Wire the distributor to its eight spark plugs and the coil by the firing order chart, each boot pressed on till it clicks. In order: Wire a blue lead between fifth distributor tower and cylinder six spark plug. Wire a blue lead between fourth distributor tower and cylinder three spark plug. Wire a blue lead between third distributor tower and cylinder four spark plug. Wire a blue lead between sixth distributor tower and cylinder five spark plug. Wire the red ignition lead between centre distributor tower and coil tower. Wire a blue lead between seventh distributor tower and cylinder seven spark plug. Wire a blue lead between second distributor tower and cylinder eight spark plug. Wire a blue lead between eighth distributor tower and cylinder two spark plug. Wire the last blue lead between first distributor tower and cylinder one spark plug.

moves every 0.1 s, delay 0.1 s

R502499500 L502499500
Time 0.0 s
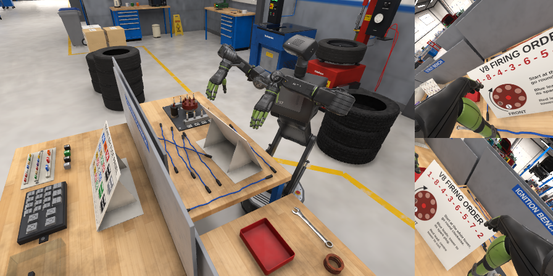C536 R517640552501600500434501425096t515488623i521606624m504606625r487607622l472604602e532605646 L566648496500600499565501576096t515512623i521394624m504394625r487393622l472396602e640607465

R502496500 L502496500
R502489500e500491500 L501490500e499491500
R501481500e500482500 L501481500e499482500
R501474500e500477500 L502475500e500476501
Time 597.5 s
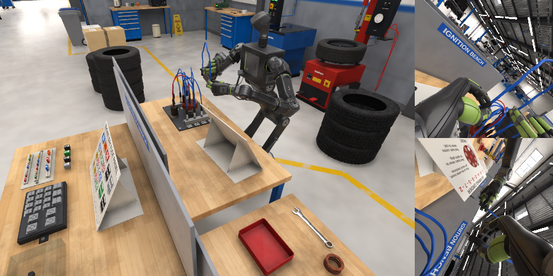C536 R493625605409506459541498409009t515534624i524559626m507557625r490543556l478542551e506669697 L507628571458508590591504542009t516466624i524442625m507441625r490457556l478458551e619656543

R498543527499514500500 L500546532503504501500
R497545527499513500500 L500545531503504501500
R496547528499512500500 L500545531502504500500
R495546527499511500500 L501544531502504500500e499526524
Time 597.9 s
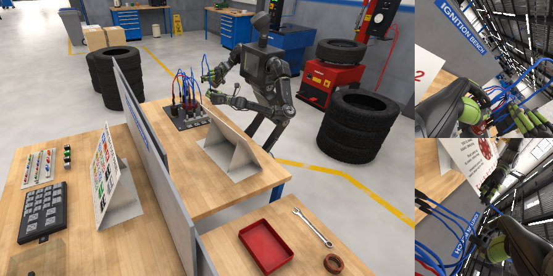C536 R493643618403506478522496403009t515534624i524559626m507557625r490543556l478542551e519683708 L506648584463503593593503537009t516466624i524442625m507441625r490457556l478458551e620669552

R492541524499510500500 L500542532503504500500t502480492i498510496m499508496e498525525
R489536521499509499500 L499539532502504500500e497524526
R484528516500507499500 L498533530501503500500e496520523
R482520511500505500500 L498525528501502501500e495515519
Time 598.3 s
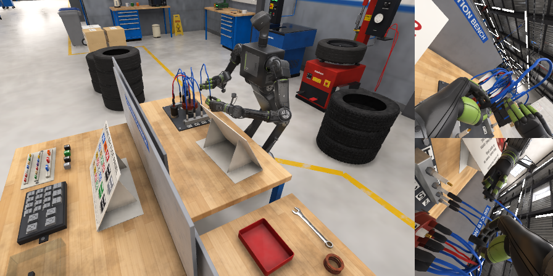C536 R490661628401506492508494400009t515534624i524559626m507557625r490543556l478542551e532691722 L506667597469500595595502531009t516466624i524442625m506441625r490457556l478458551e619681563

R482512507500503500500 L497517525
R483506503 L497510520500501500500
R487502501 L498504514
R492500501 L498501509
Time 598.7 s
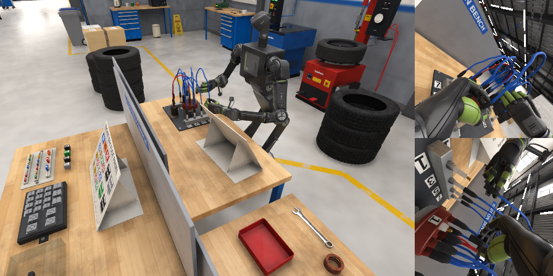C536 R482667632400507497503495400009t515534624i524559626m507557625r490543556l478542551e532690726 L505675607471498596596502529009t516466624i524442625m506441625r490457556l478458551e617686569

R496499501 L500499504500500500500
L501499502
Lt501481493
hold
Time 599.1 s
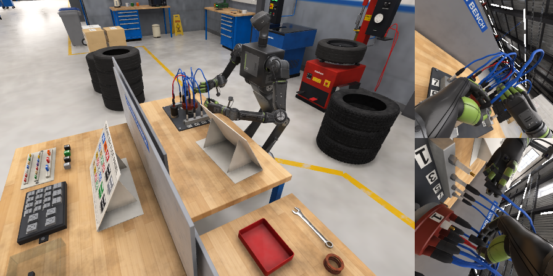C536 R479668632400507497503495400009t515534624i524559626m507557625r490543556l478542551e531689727 L504676609471498596596502529009t516466624i524442625m506441625r490457556l478458551e617686570

hold
hold
R501499500
R501499499 L500498500
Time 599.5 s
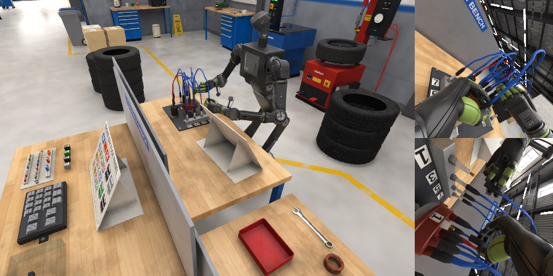C536 R479668632400507497503495400009t515534624i524559626m507557625r490543556l478542551e531689727 L504676610471498596596502529009t515466624i524442625m506440625r490457556l478458551e617686570

hold
L500499500
hold
hold
R502506502501499499500 L501504500499500501500
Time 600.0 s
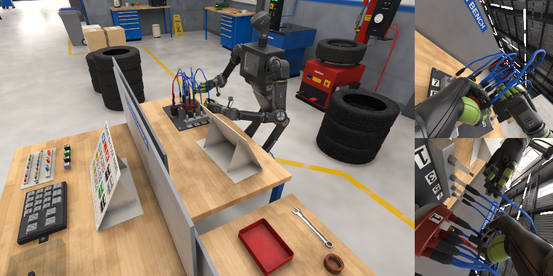C536 R479668631400507497503495400009t515534624i524559626m507557625r490543556l478542551e531689726 L504676609471498596596502529009t515466624i524442625m506440625r490457556l478458551e616686570

R503513504502498498500 L500509500498500502500
R503517505502497498500 L500511500498500503500
R503516504502497498500 L500510500498500502500
R502512502 L500508501
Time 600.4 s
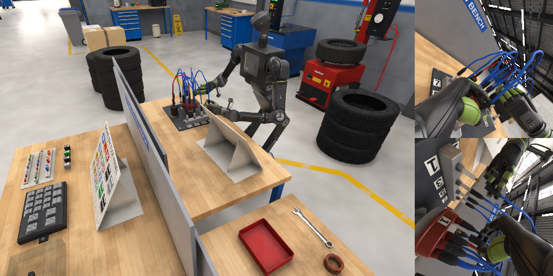C536 R480673632401509494506497400009t515534624i524559626m507557625r490543556l478542551e532689730 L503679609471499596596505529009t515466624i524442625m506440625r490457556l478458551e616688573

R501507501 L500504501
hold
L501499500
hold
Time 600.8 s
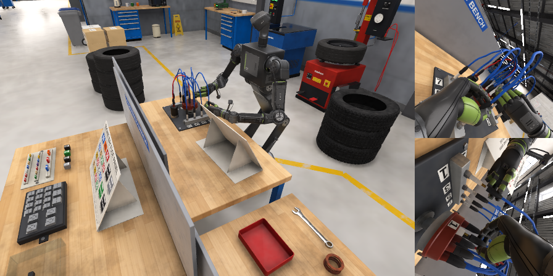C536 R480677633401510493507498400009t515534624i524559626m507557625r490543556l478542551e533689732 L503681609471500596596506529009t515466624i524442625m506440625r490457556l478458551e616689574

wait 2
R501500500501500499500 L501500501
R500501500 L500501501
R500502500501500499500 L500501501
R501502500 L501501501
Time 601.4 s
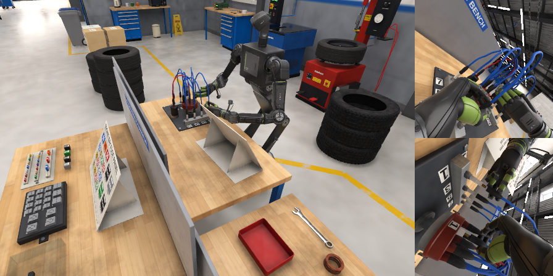C536 R480677632401511493507499400009t515534624i524559626m507557625r490543556l478542551e533689731 L503682609471500596596506529009t515466624i524442625m506440625r490457556l478458551e616689574

R501502501 L501502501
R501503501 L501503501
R501503501 L501503500
R501503500 L501503500
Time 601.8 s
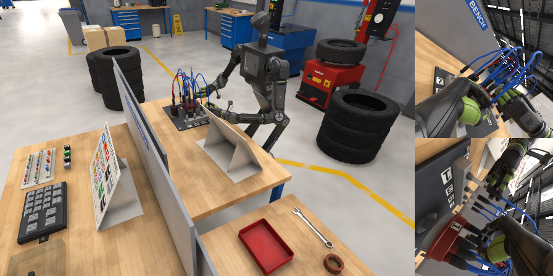C536 R480678632401512493507499400009t515534624i524559626m507557625r490543556l478542551e533689732 L503683609471500596596506529009t515466624i524442625m506440625r490457556l478458551e616689575

hold
L500502501
hold
L501501501
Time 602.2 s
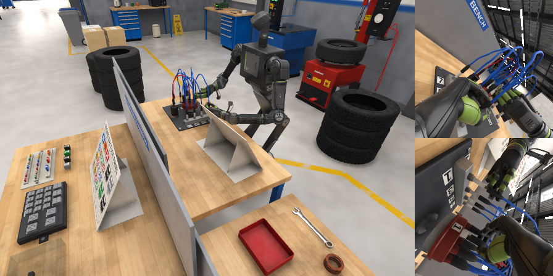C536 R480679632401511493507499400009t514534624i524559626m507557625r490543556l478542551e534689732 L503684609471500596596506529009t515466624i524442625m506440625r490457556l478458551e615690576

hold
R500502501t504530487i497484493m498487493r500500501l500500501
R500503501t506537481i496480491m498483490
R500503501t506538480i496479491
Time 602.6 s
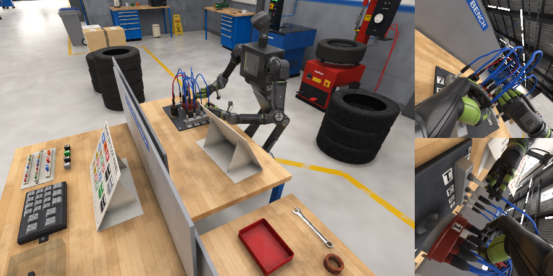C536 R480679632401511493507499400009t514534624i524559626m507557625r490543556l478542551e534689732 L503684609471500596596506529010t516466624i524442625m506440625r490457556l478458551e615690576

R500503501i495480491r500500499l501500500 Lt500481493i497511496m500509496
R500505502m498482491
R500508504
R499509504
